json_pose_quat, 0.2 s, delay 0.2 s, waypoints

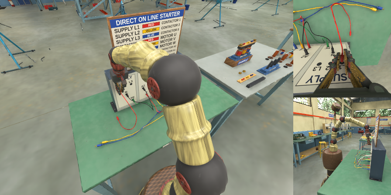R 666 51 242, 20 4 -98, -6 100 3, 12. Base. Head -25 46. Camera 48 154 803, 62 -30 -72, -43 -90 0
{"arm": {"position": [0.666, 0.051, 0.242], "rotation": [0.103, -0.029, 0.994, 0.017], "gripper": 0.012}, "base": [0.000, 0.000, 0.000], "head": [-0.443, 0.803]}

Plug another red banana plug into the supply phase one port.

{"arm": {"position": [0.669, 0.054, 0.244], "rotation": [0.108, -0.026, 0.994, 0.018], "gripper": 0.006}, "base": [0.000, 0.000, 0.001], "head": [-0.436, 0.812]}
